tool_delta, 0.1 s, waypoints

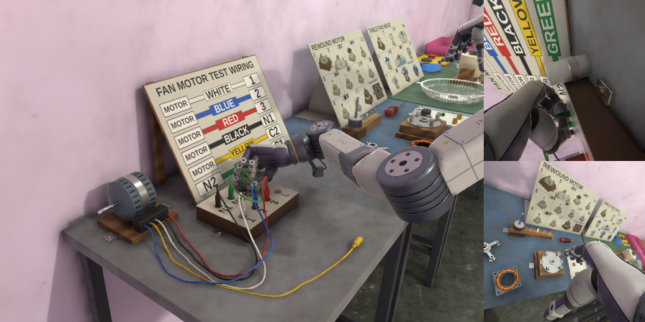R 597 253 1133, 0 100 0, -30 0 95, 96, tips 15 -12 123, 21 106 124, 4 106 125, -13 107 122, -28 104 102. L -4 481 855, -61 48 -63, 73 4 -68, 0, tips 14 -37 105, 18 -57 109, 7 -45 63, -10 -43 56, -22 -41 51. Camera 1326, 0 43 90, 100 0 0

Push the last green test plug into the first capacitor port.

R501499500500500500500 L500500500500501501505t500505500i500495500m500500500r500500500l501500501
